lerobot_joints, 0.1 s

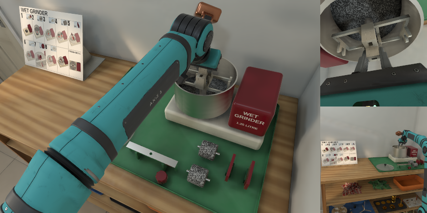R joints -9 9 79 4 59 -7, 860 136 213, 53 14 -84, -26 97 0, 28. Base. Camera 383 -163 667, 43 50 -75, 67 -74 -10
{"j1.pos": -8.7, "j2.pos": 9.1, "j3.pos": 78.9, "j4.pos": 4.0, "j5.pos": 58.8, "j6.pos": -7.1, "grip.pos": 25, "forward.pos": 0.0, "left.pos": 0.0, "turn_left.pos": 0.0}

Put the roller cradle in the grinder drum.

{"j1.pos": -8.7, "j2.pos": 9.0, "j3.pos": 79.3, "j4.pos": 4.0, "j5.pos": 58.6, "j6.pos": -7.1, "grip.pos": 0, "forward.pos": -0.1, "left.pos": 0.0, "turn_left.pos": 0.0}
